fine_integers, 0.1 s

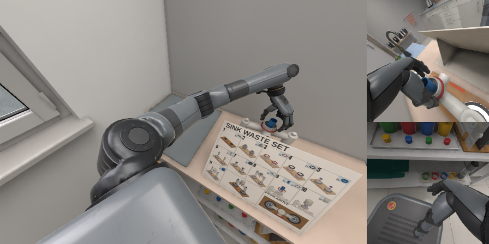R 190 -65 478, -37 37 -85, 90 -9 -43, 96, tips 17 -13 122, 29 106 123, 6 107 125, -18 107 121. L 677 143 1042, -2 -1 -100, -2 100 -1, 71, tips 17 -3 124, 27 -90 125, 6 -90 125, -13 -40 67. Base. Head 54 46. Camera 98 65 1465, 41 56 -72, 81 -59 0
19013,-6485,47795,-19842,-16639,609,9600,1690,-1274,12193,2906,10604,12346,560,10707,12459,-1798,10689,12105,67678,14337,104203,322,-31189,192,7083,1662,-278,12364,2749,-8976,12479,560,-9046,12477,-1312,-4037,6665,0,0,0,9430,7998

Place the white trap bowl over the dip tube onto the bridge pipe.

19008,-6481,47796,-19843,-16639,609,9600,1682,-1266,12195,2905,10594,12350,560,10697,12462,-1797,10676,12109,67701,14341,105354,322,-31195,195,7046,1676,-279,12366,2744,-8925,12476,560,-9075,12476,-1335,-4035,6677,-2,0,1,9404,7990
